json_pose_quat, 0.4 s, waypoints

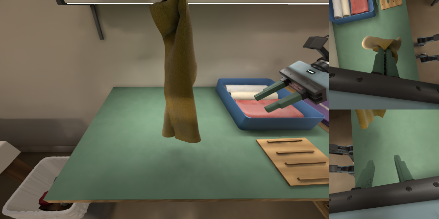R 513 -289 215, 2 72 -69, 100 0 3, 43. L 527 -5 450, 0 -52 -85, -91 34 -22, 3. Base. Head 0 40. Camera 227 0 426, 77 0 -64, 0 -100 0
{"right": {"position": [0.513, -0.289, 0.215], "rotation": [0.267, -0.647, -0.653, -0.288], "gripper": 0.043}, "left": {"position": [0.527, -0.005, 0.450], "rotation": [0.147, 0.525, -0.806, 0.229], "gripper": 0.003}, "base": [0.000, 0.000, 0.000], "head": [0.000, 0.698]}

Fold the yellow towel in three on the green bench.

{"right": {"position": [0.520, -0.310, 0.221], "rotation": [0.212, -0.663, -0.677, -0.241], "gripper": 0.040}, "left": {"position": [0.533, -0.032, 0.439], "rotation": [0.133, 0.469, -0.839, 0.241], "gripper": 0.004}}
